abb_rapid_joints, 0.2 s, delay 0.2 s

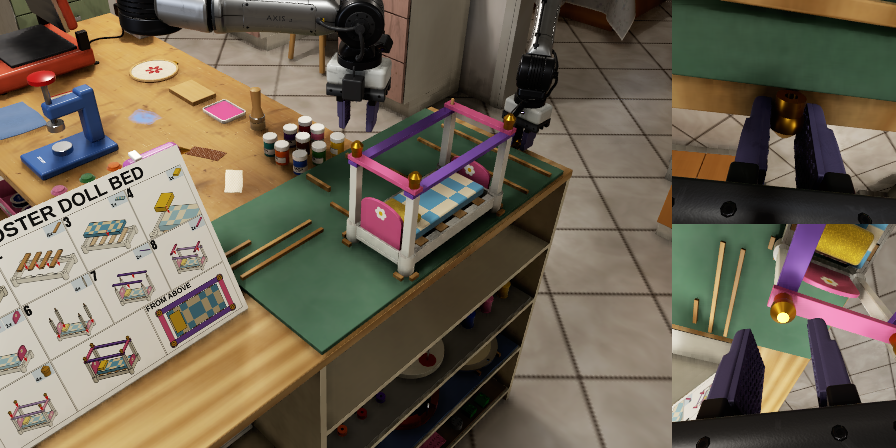R joints 97 47 -97 98 95 -87 -77, 547 -250 275, 0 1 -100, 78 62 0, 34. L joints 77 47 -112 96 76 -60 -30, 497 283 16, 1 0 -100, -100 -10 -1, 21. Torso joints 412. Base. Camera 1293 -849 817, -63 46 -63, 59 81 1
T_ROB_R: MoveAbsJ [97.0,46.6,-97.1,98.1,94.7,-87.0,-77.3], vmax, fine, tool0;
T_ROB_R: g_MoveTo 34.4;
T_ROB_L: MoveAbsJ [77.4,47.0,-112.3,95.5,76.4,-59.8,-30.5], vmax, fine, tool0;
T_ROB_L: g_MoveTo 20.5;
Set_torso [412.2];
Set_base [0.0,0.0,0.0];

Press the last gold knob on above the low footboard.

T_ROB_R: MoveAbsJ [97.1,46.6,-97.1,98.0,94.7,-87.1,-77.4], vmax, fine, tool0;
T_ROB_L: MoveAbsJ [84.2,48.0,-114.2,103.4,70.7,-66.6,-26.5], vmax, fine, tool0;
T_ROB_L: g_MoveTo 0.0;
Set_base [0.0,-0.1,0.0];
